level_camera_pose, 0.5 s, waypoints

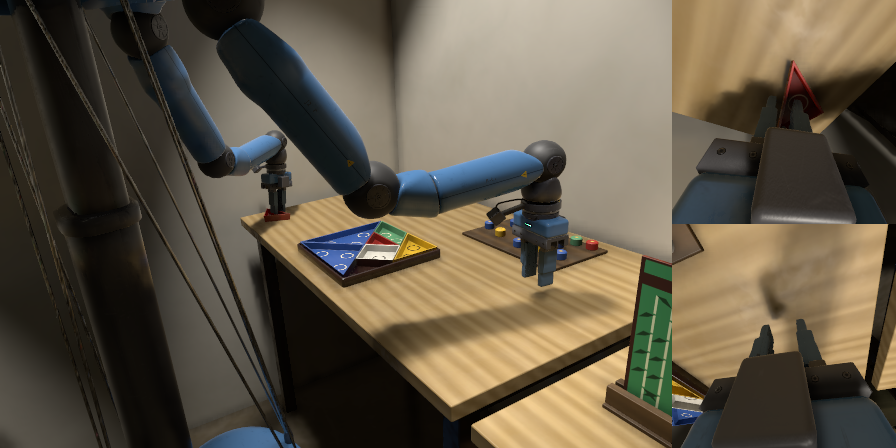R 352 430 841, 0 100 0, 31 0 -95, 35. L -238 456 1528, -8 99 -9, -68 -12 -72, 22. Base. Camera 485, -3 33 94, 100 9 0
R588607460500600500531500405035 L440614632492599491432488428022 B500500500

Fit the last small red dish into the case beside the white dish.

R588607460500600500532500405035 L440614632492599492432489428000
